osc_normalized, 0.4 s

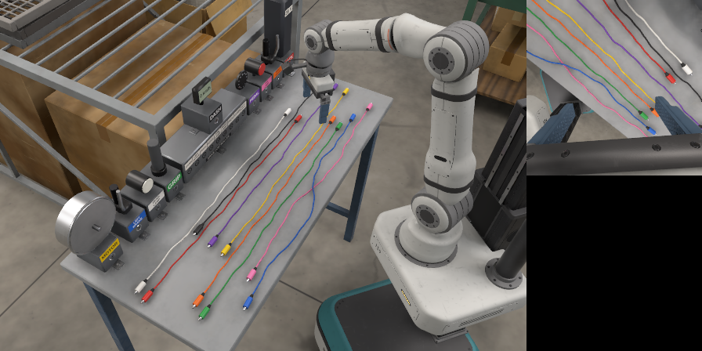R 235 -403 1035, 0 0 -100, 0 -100 0, 110. Base. Camera 711 588 1956, -21 -63 -75, -95 31 0

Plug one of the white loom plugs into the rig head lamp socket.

[0.168, -0.019, 0.026, -0.014, -0.095, -0.184, -0.30, 0.000, 0.000, 0.000]
